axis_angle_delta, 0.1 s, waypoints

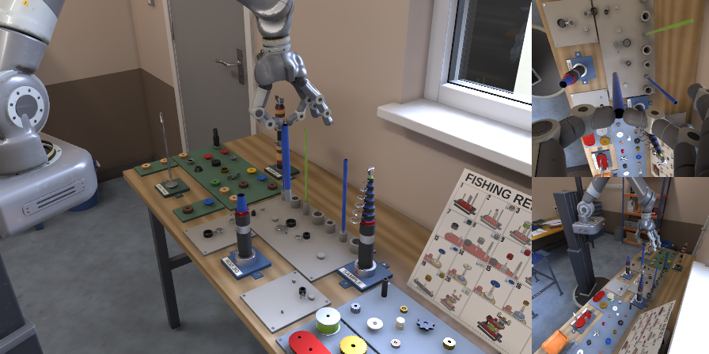R 579 -206 346, 8 -4 -100, 87 -49 8, 8, tips 0 -18 158, 30 94 176, 0 13 161, -30 96 175. Base. Camera -266 -850 763, 68 57 -46, 63 -78 -4

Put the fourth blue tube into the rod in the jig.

position: -8.9 3.7 5.9; rotation: 0.32 0.94 -0.08 1.1; gripper: 0.0; thumb: 0.0 0.8 -0.4; index: 0.0 0.1 0.0; middle: 0.0 -1.2 -0.6; ring: 0.0 -0.1 0.0
base: 0.0 0.0 -0.1
